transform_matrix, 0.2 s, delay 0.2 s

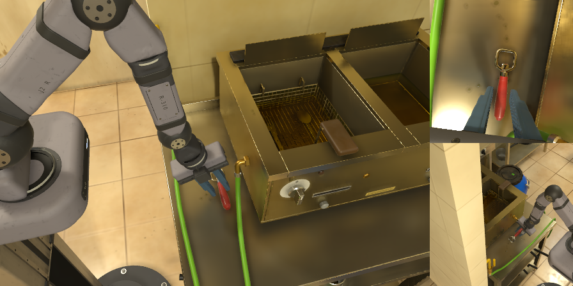R 447 34 34, 35 3 -94, 94 -1 35, 31. Camera 337 -435 774, 14 64 -75, 97 -23 -2
matrix: 0.000 0.938 0.348 0.447 1.000 -0.010 0.027 0.034 0.029 0.348 -0.937 0.034; gripper: 0.031

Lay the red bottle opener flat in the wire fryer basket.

matrix: -0.001 0.937 0.349 0.450 1.000 -0.009 0.027 0.034 0.029 0.348 -0.937 0.026
